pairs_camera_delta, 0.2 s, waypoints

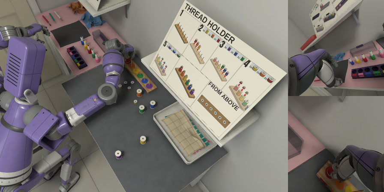R -109 -254 1414, 4 54 84, 66 -65 38, 22, tips 15 27 124, 21 65 126, 4 64 125, -13 58 122. L -598 -351 1302, 16 28 95, -44 88 -18, 40, tips 15 -19 124, 21 -74 126, 4 -74 125, -13 -74 122. Base. Camera 1081, 0 -56 -83

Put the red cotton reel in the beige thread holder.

R: position x=+0 y=+1 z=+1 grip=-15 thumb thumb_x=+2 thumb_y=+12 thumb_z=-3 index index_x=+0 index_y=-10 index_z=-3 middle middle_x=+0 middle_y=-2 middle_z=-1 ring ring_x=+0 ring_y=+1 ring_z=+0 | L: grip=-1 thumb thumb_x=+0 thumb_y=+0 thumb_z=+0 index index_x=+0 index_y=+1 index_z=+0 middle middle_x=+0 middle_y=+1 middle_z=+0 ring ring_x=+0 ring_y=+0 ring_z=+0 | base forward=+0 left=+0 turn_left=+0.0
